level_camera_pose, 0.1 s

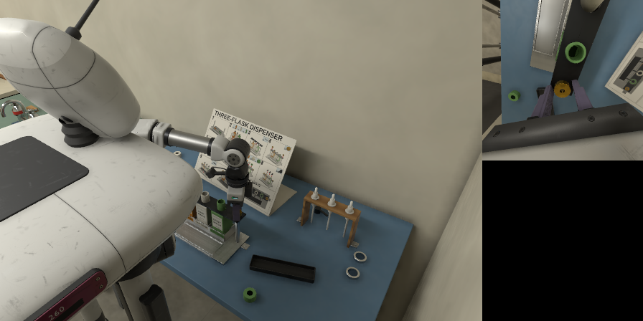R -20 711 767, -1 100 0, 11 0 99, 37. Base. Camera 852, -1 56 83, 100 1 0
R495678442499600500511500599037 B500500500

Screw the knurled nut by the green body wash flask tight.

R495678442499600501463499593037
